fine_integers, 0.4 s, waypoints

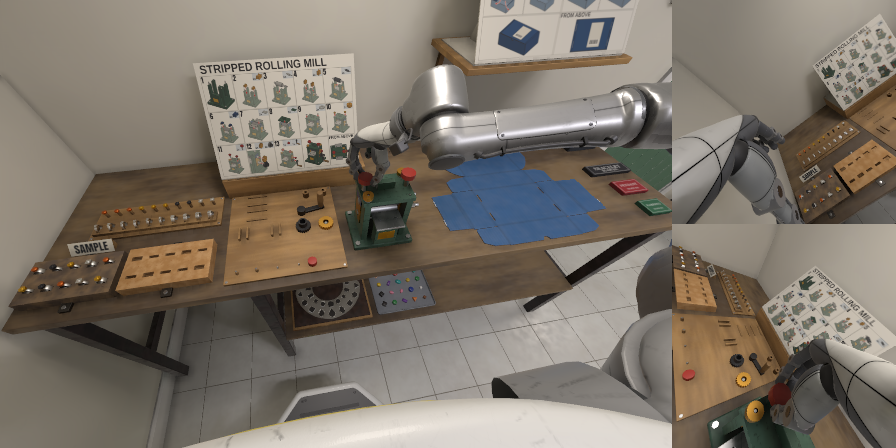R 570 -152 198, -1 -1 -100, 79 61 -1, 25, tips 15 30 134, 26 71 135, 7 71 135, -12 47 60. L 435 516 446, 0 0 -100, -100 0 0, 104, tips 9 10 133, 25 -112 135, 6 -113 135, -11 -113 131. Base. Head -9 51. Camera 129 -12 599, 61 -10 -78, -16 -99 0
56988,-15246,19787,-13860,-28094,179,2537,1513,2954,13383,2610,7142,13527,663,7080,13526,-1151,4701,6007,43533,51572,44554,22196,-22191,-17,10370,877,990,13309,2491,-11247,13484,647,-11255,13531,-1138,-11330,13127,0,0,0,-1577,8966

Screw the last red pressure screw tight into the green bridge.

56983,-15120,19899,-23044,-21333,-27,1136,1613,4155,13082,2511,6543,13428,670,6480,13326,-1158,4710,6008,43504,51622,44542,22210,-22202,-2,10370,877,990,13309,2491,-11247,13484,647,-11255,13531,-1140,-11330,13127,-6,-16,-12,-1522,8935
